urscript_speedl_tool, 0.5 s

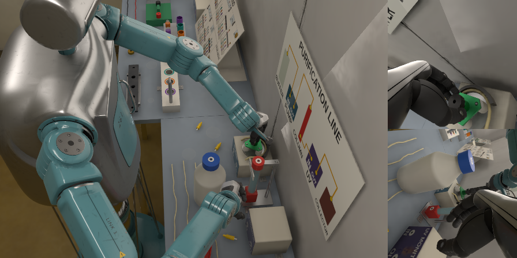R 137 967 520, 47 88 0, 0 0 100, 36, tips 15 21 125, 21 72 126, 4 71 125. L 214 1000 797, 0 100 0, -51 0 -86, 25, tips 15 -26 124, 21 -67 126, 4 -65 126. Base. Camera 1146, 0 77 64, 100 -1 0

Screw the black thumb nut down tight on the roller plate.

speedl(in_tool([0.000, 0.000, 0.000, 0.00, 0.00, 0.00]), a=5) # right
rq_move(161) # right
set_thumb([0.000, 0.000, 0.000]) # right
set_index([0.000, 0.000, 0.000]) # right
set_middle([0.000, 0.000, 0.000]) # right
speedl(in_tool([-0.003, 0.002, 0.001, -0.01, 0.00, 2.04]), a=5) # left
rq_move(235) # left
set_thumb([0.003, -0.034, -0.008]) # left
set_index([-0.003, 0.022, -0.007]) # left
set_middle([0.000, 0.014, -0.005]) # left
set_base([0.000, 0.000, 0.000])
